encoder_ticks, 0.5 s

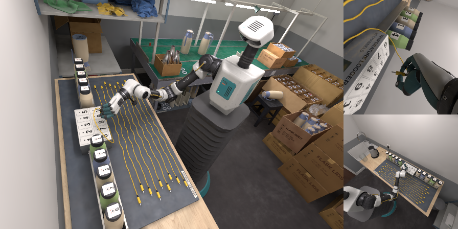R joints 21 23 103 29 -51 -79, 627 -361 190, 79 -47 -39, 51 86 0, 1, tips 18 35 106, 19 57 107, 6 45 62, -10 43 56, -22 42 51. Torso joints 427. Base. Camera 921 253 870, -61 -40 -68, -68 70 21
2285,2315,3219,2379,1470,1154,1,18,35,106,19,57,107,6,45,62,-10,43,56,-22,42,51,427,0,0,2048

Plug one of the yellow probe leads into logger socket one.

2374,2265,3116,2470,1453,1010,0,18,41,103,20,51,104,6,45,62,-10,43,55,-21,42,51,427,0,0,2048
